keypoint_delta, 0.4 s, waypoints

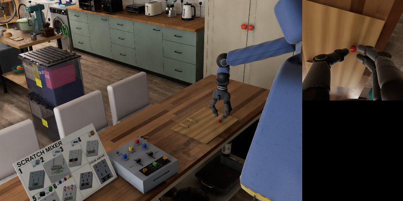R 387 1026 1808, -2 100 0, 82 2 -57, 22, tips 0 -23 176, 15 21 178, -15 22 178. Base. Camera 1087, -2 45 89, 100 5 0

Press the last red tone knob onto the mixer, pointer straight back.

R498500500497501502505501497t500500500i500500500 B500500501
